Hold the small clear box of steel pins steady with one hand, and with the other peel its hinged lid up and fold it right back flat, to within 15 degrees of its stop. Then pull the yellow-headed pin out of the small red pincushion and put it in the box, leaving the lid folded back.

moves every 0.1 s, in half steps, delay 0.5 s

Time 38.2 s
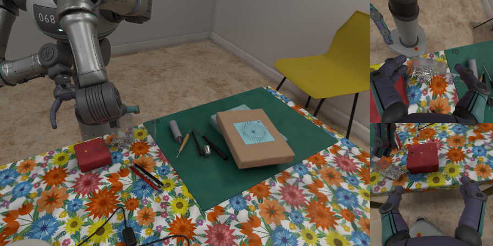C540 R440605373538557427412500453079t500454596i508545597m492545597e371596410 L470599371500572570597482519064t500538593i508463593m492463593e455532382

Lt500495501i500504500m500505500
Lt500491500i500507499m500508499
Lt500491500
hold
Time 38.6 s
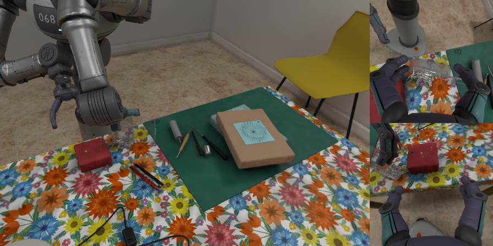C540 R440605373538557427412500453079t500454596i508545597m492545597e371596410 L470601372500572570597482519059t500536593i508466592m492465592e455533381

hold
Lt500494499
hold
hold
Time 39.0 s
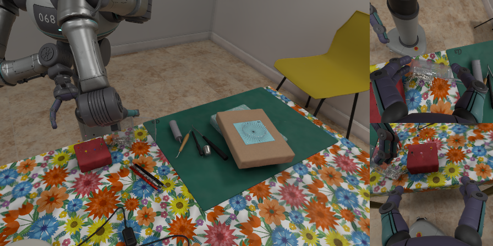C540 R440605373538557427412500453079t500454596i508545597m492545597e371596410 L470601372500572570597482519052t500532593i508470591m492467591e455534381

hold
hold
hold
hold
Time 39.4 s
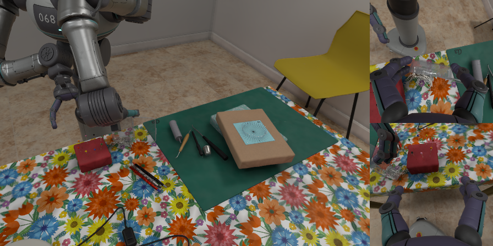C540 R440605373538557427412500453079t500454596i508545597m492545597e371596410 L470601372500572570597482519052t500532593i508470591m492468591e455534381

hold
hold
hold
hold
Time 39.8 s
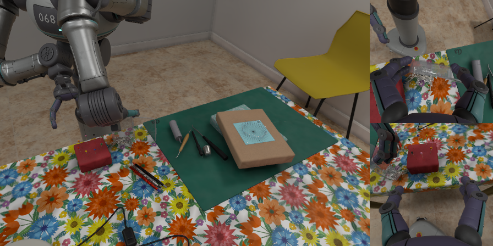C540 R440605373538557427412500453079t500454596i508545597m492545597e371596410 L470601372500572570597482519052t500532592i508470591m492468591e455534381

hold
hold
Lt500489499i500506500m500509499
Lt500486498i500508499m500512499
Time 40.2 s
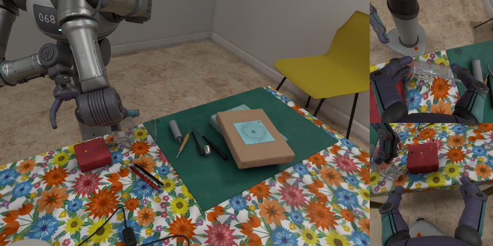C540 R440605373538557427412500453079t500454596i508545597m492545597e371596410 L470601372500572570597482519052t500532592i508470591m492468591e455534381

Li500509499
hold
hold
hold
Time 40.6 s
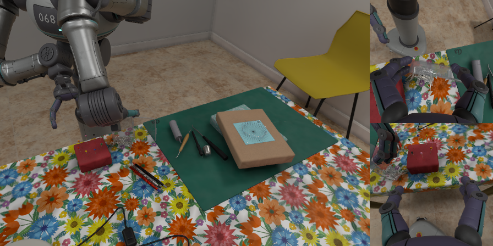C540 R440605373538557427412500453079t500454596i508545597m492545597e371596410 L470601372500572570597482519052t500532592i508470591m492468591e455534381

hold
hold
hold
hold
